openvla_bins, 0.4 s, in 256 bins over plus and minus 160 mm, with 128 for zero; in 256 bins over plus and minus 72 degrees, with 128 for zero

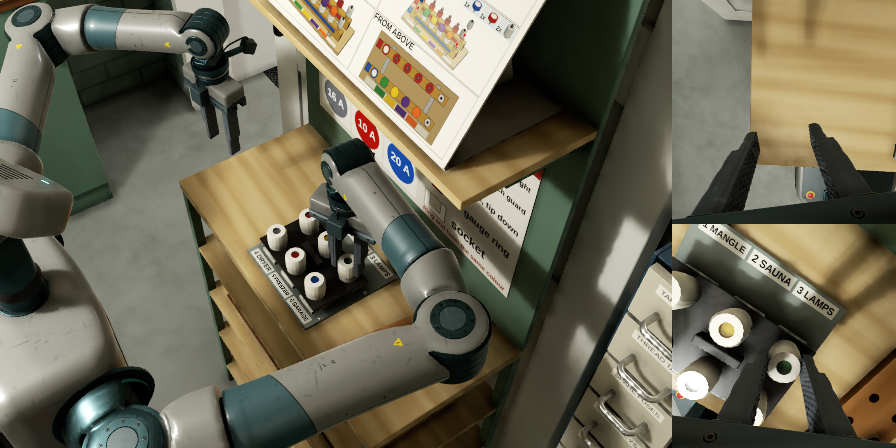R 22 72 1411, 1 64 77, 85 39 -34, 36. L -229 -172 1558, 1 64 77, 71 54 -46, 56. Base. Camera 1202, -1 -64 -77

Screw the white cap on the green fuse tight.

128 129 129 129 182 193 0 128 128 128 128 128 128 112 128 128 128
